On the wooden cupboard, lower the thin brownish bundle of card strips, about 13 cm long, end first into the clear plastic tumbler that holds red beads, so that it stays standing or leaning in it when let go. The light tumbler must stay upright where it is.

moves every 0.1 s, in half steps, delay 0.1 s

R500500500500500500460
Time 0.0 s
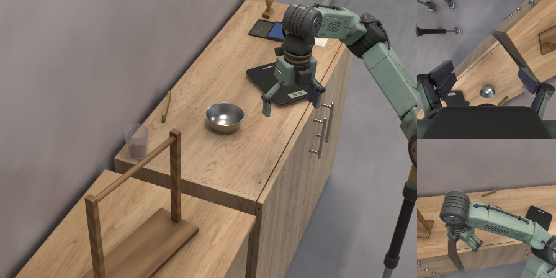C538 R557750597498600501409499458120e610732657

R493504506502500501460e507490499
R484508517505502504460e514488502
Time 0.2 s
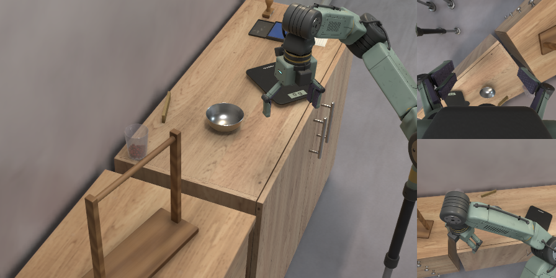C538 R557750597498600501409499458117e610732657

R465520537510506508460e511496505
R442530556512506512460e508502506
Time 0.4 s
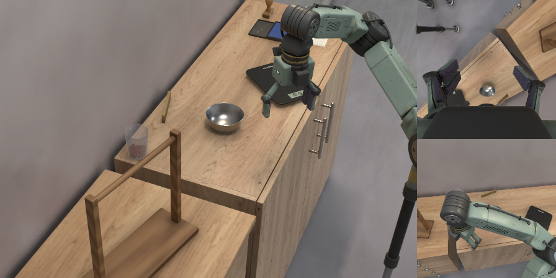C538 R554752601496600504409498460097e612731657

R428540569514508512460e511500505
R424540577516508513460e507504505
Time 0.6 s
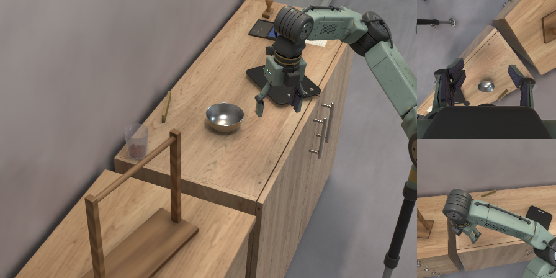C538 R548755606493599508408496461083e613731657

R424540577518510514461e498512506
R423542576517510516500e494514504
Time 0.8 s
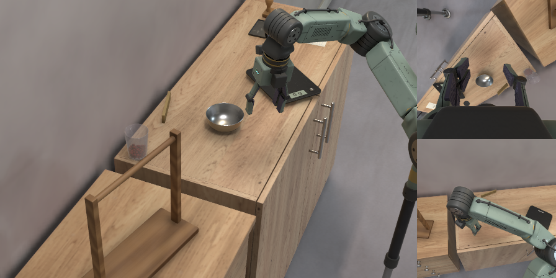C538 R541759614489598514407495464065e614731658

R423542574515510515500e494516504
R423540574514510514500e490518502
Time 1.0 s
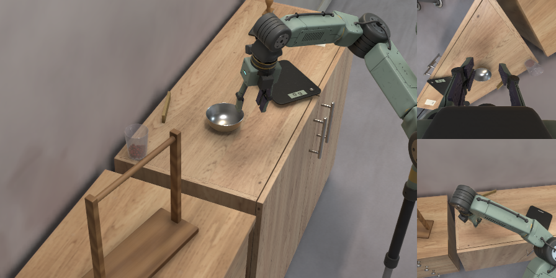C538 R533764621485597520406492467047e613733658

R423542576513512516500e486522503
R423542576513512516500e486522503
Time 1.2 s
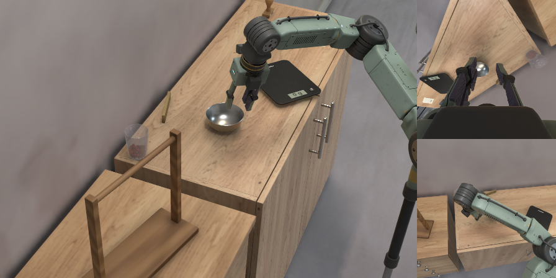C538 R525768629482595525405489470040e612735658

R424542572513514516500e483522499
R423542574510514517500e479524498
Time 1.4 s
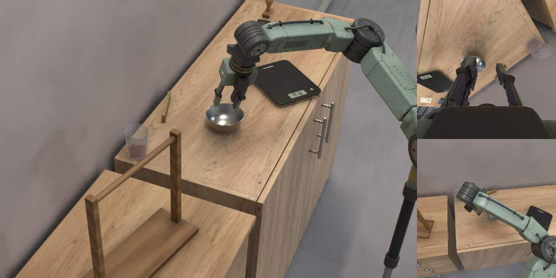C538 R516773639477592531404485475040e609738658

R423544574508516516500e475534498
R423544574505516515500e469542496
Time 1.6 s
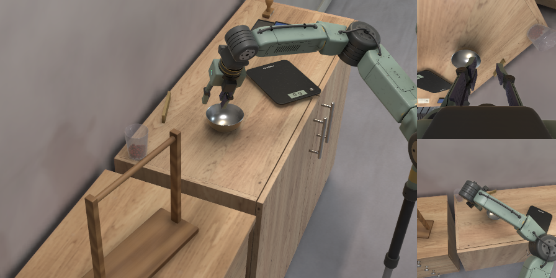C538 R508778647475590535404481480040e606741658

R426546569502518516500
R424550572500520515500
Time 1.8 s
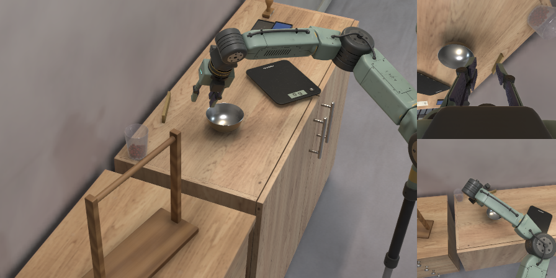C538 R502781653473589537404478484040e604743658

R425552570501520513500
R426554569499518513500
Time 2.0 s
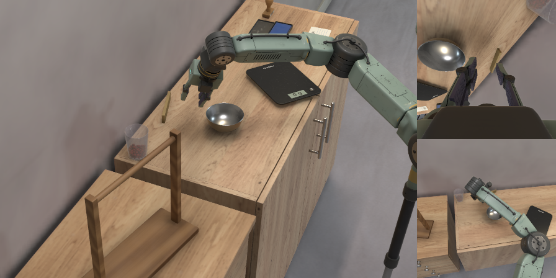C538 R495786660472588539404473491040e600748657

R431560562497518512500
R440564555495520513500e460534472
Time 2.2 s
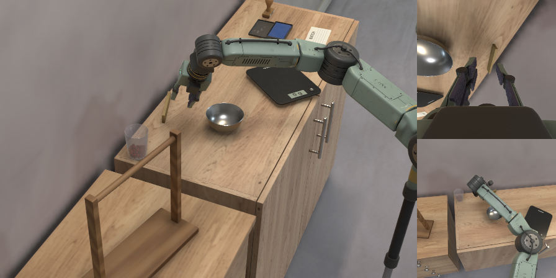C538 R486794669471587540405469499040e593754653

R450564542495518511500
R463558530497512507500
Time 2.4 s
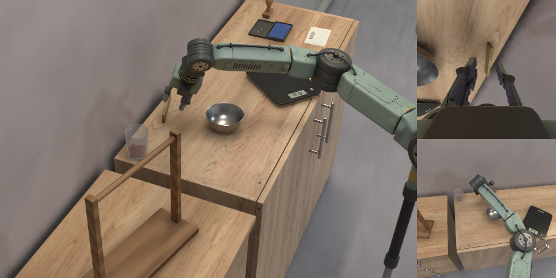C538 R482799673471587540406466504040e591756651

R476546516498506504500
R485532509
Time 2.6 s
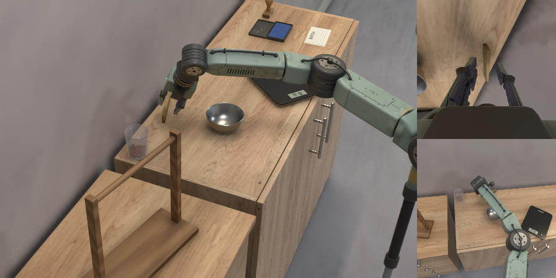C538 R479804676471587540407465508040e587759648

R493516501
R497506501499500502500
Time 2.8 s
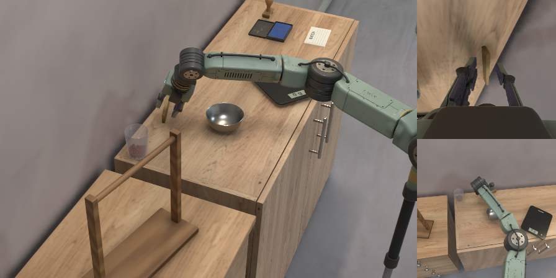C538 R477807676471587540407465509040e586761647

hold
hold
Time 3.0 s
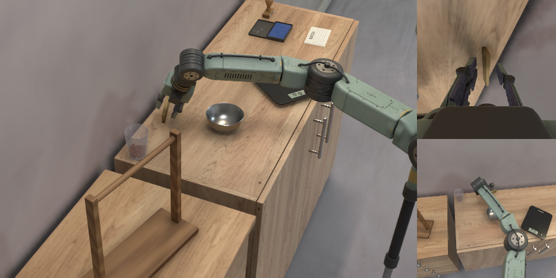C538 R477808676470587540407464509040e586762647

R500502500500500500489
R497510501
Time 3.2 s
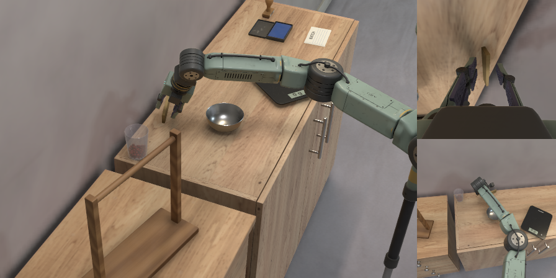C538 R477808676470587540407464509040e586762647

R494518500500500500467
R494516500
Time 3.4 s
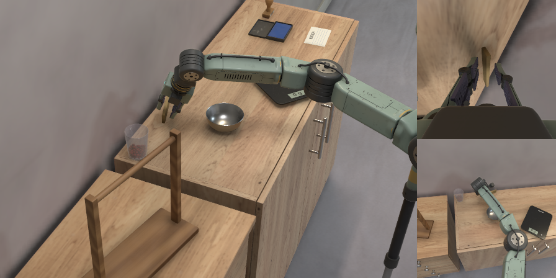C538 R477809676470587540407464509030e585762647

hold
hold
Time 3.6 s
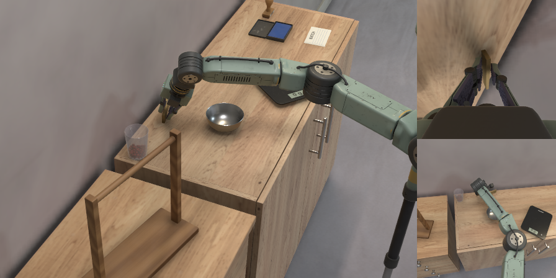C538 R476810676470587540407464509013e585763646

hold
hold
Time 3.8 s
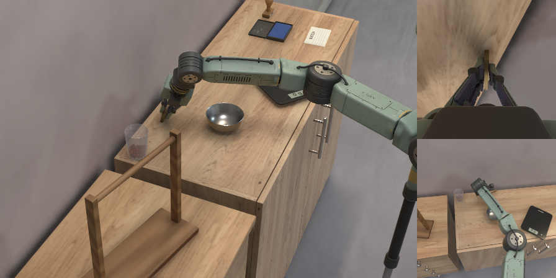C538 R476810676470587540407464509008e585763646

R500500500500500500497
hold
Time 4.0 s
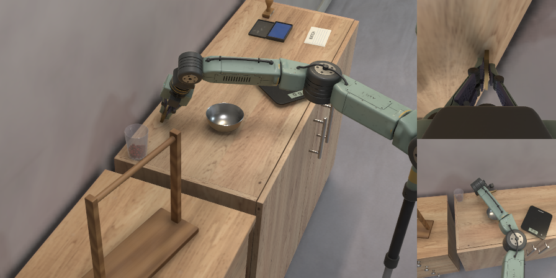C538 R476810676470587540407464509008e585763646

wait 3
R500490500497502501500
R501478498494502504500
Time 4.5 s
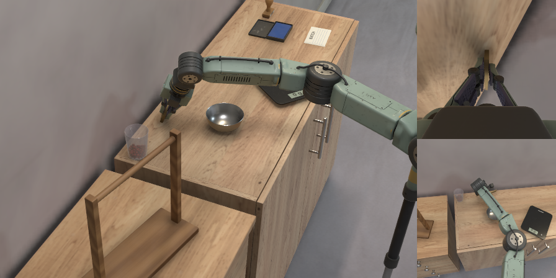C538 R476810676470587540407464509008e585763646

R498456495488504508500
R498442490481508509500
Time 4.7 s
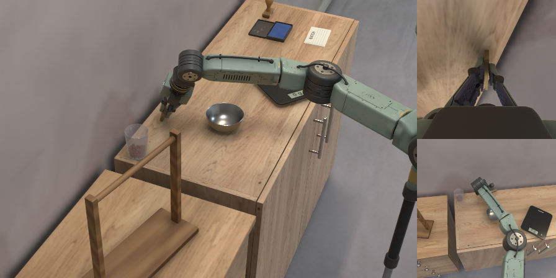C538 R476808676470587538408463510008e585762647

R495432485475510513500
R495432481470510515500
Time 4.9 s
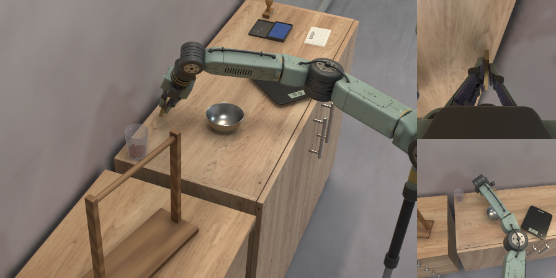C538 R476803675467588534409461515008e585760647

R493434475469512517500e507476505
R491438470467512517500e506476502
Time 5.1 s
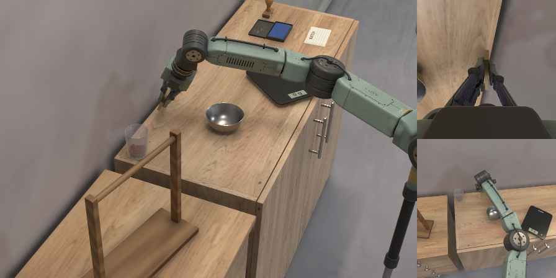C538 R476796673464589526412458522008e586758647

R489442463470512515500
R488444460469512517500
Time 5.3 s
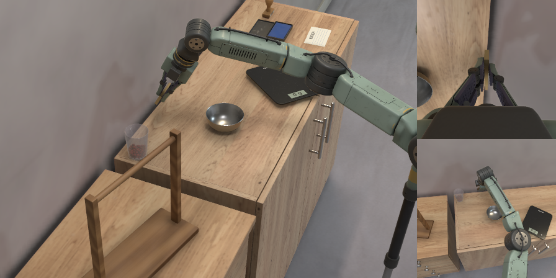C538 R475789670459590518416456531008e587756647

R486446455469512517500
R485448453467512517500
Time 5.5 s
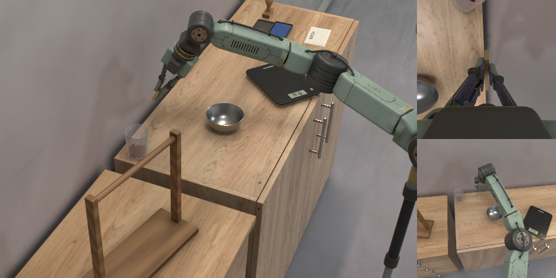C538 R473782665453588508421454542008e588755648

R483452447467510517500
R482458445467510517500
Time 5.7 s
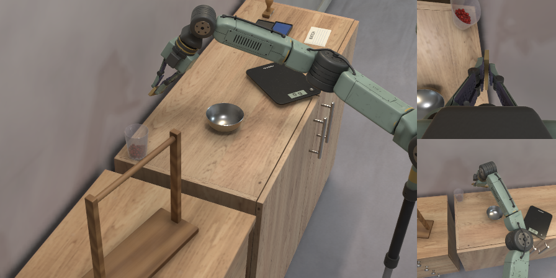C538 R472778661449586502425455548008e588754648

R483460443467512517500
R483462443469512517500e506510511
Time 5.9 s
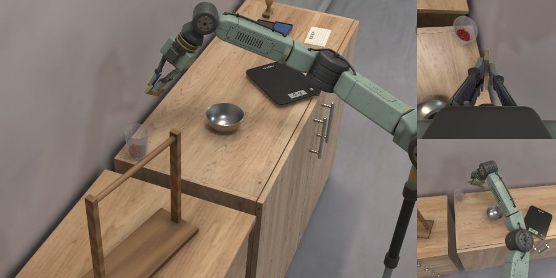C538 R470773656444583494430456556008e588755649

R483466443469512517500e510514513
R482470440469512517500e508518512
